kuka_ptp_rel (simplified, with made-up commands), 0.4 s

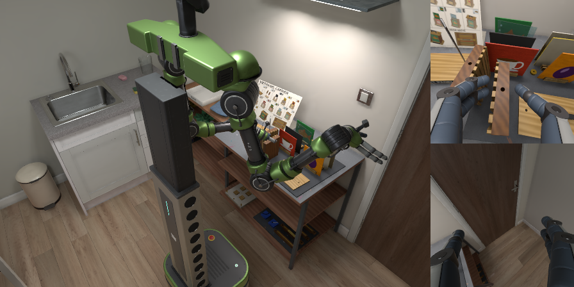R joints 56 10 132 57 -94 77, 472 -559 559, 71 -50 -50, -57 -82 0, 126, tips 0 -75 146, 12 74 147, -12 74 147. L joints -15 -1 82 53 -38 54, 600 56 172, 77 -1 -64, -1 -100 0, 43, tips 0 30 146, 12 -30 147, -12 -30 147. Torso joints 842. Base. Camera -547 -916 1331, 46 63 -63, 79 -62 -4

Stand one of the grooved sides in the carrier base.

L: PTP_REL {A1 -0.10, A2 0.84, A3 -3.49, A4 3.00, A5 1.55, A6 -3.68}
L: GRIP(42.8)
